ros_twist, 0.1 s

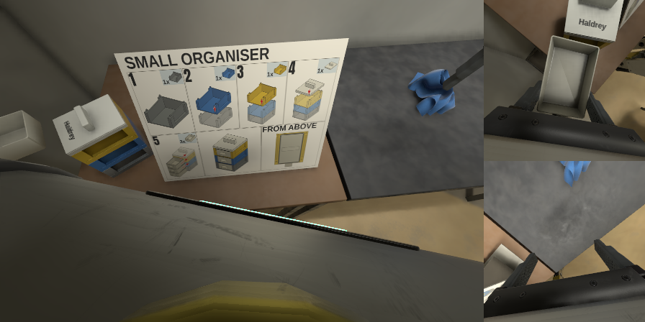R 445 -389 1067, 5 -1 -100, -22 -98 0, 110. L 164 530 1025, 19 -21 -96, -72 -70 0, 77. Base. Head 11 66. Camera 98 12 1333, 40 8 -91, 20 -98 0

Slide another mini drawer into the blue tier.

right_twist: {linear: {x: 0.000, y: 0.000, z: 0.000}, angular: {x: 0.00, y: 0.00, z: 0.00}}
right_gripper: {position: 0.110}
left_twist: {linear: {x: -0.082, y: -0.047, z: -0.209}, angular: {x: -0.13, y: -0.14, z: 0.18}}
left_gripper: {position: 0.067}
cmd_vel: {linear: {x: 0.000, y: 0.000}, angular: {z: 0.00}}
head: {pan: 0.00, tilt: 0.00}
